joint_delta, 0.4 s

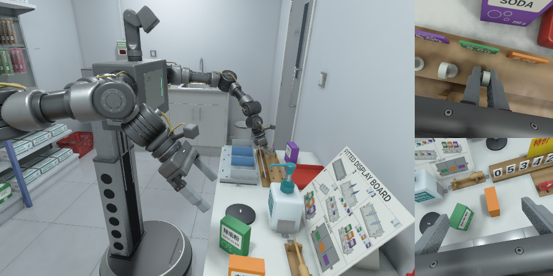R joints 65 97 -57 122 -56 -12 -67, 472 -550 291, 70 0 -72, 0 -100 0, 110. L joints 86 24 -122 73 -40 -17 -37, 695 257 20, 47 3 -88, 5 -100 0, 11. Torso joints 788. Base. Camera 544 -998 607, -15 91 -38, 99 17 1

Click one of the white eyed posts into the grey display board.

R500501500500501500500500 L541516515546457500520489 B500500500
